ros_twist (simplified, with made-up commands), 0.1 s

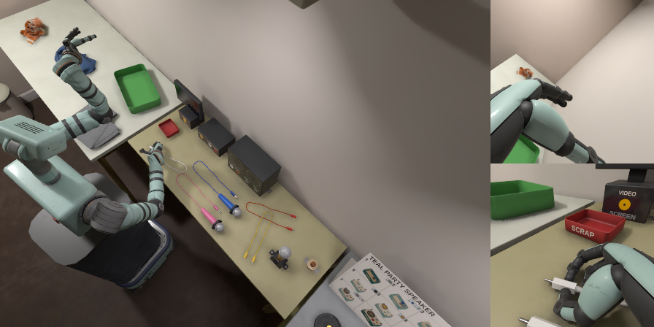R 477 103 -2, -9 69 -71, 100 9 -4, 4, tips 16 24 91, 19 45 92, 5 38 58. L 484 258 688, 100 9 -1, 9 -98 15, 81, tips 13 10 103, 18 -89 104, 3 -89 105. Base. Camera 36 -788 1464, 41 24 -88, 59 -81 6

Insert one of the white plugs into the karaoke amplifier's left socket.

right_twist: {linear: {x: -0.004, y: 0.000, z: 0.007}, angular: {x: 0.00, y: 0.00, z: 0.00}}
right_gripper: {position: 0.000}
right_thumb: {thumb_x: 0.005, thumb_y: 0.029, thumb_z: -0.011}
right_index: {index_x: 0.009, index_y: -0.020, index_z: -0.011}
right_middle: {middle_x: 0.000, middle_y: 0.000, middle_z: 0.000}
left_twist: {linear: {x: 0.000, y: 0.000, z: 0.000}, angular: {x: 0.00, y: 0.00, z: 0.00}}
left_gripper: {position: 0.081}
left_thumb: {thumb_x: 0.000, thumb_y: 0.000, thumb_z: 0.000}
left_index: {index_x: 0.000, index_y: 0.000, index_z: 0.000}
left_middle: {middle_x: 0.000, middle_y: 0.000, middle_z: 0.000}
cmd_vel: {linear: {x: 0.000, y: 0.000}, angular: {z: 0.00}}
